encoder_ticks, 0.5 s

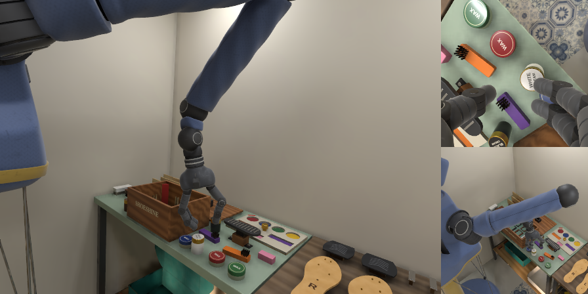R joints -61 140 27 136 -53 -22 45, 523 -357 103, 13 -19 -97, -58 78 -23, 47, tips 0 -35 177, 15 34 178, -15 34 178. Torso joints 776. Base. Camera -38 -796 421, 81 57 -11, 58 -81 7
1352,3645,2350,3595,1447,1802,2555,47,0,-35,177,15,34,178,-15,34,178,776,0,0,2048

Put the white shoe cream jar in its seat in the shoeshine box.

1342,3590,2332,3631,1498,1703,2206,47,0,-35,177,15,34,178,-15,34,178,776,0,0,2048
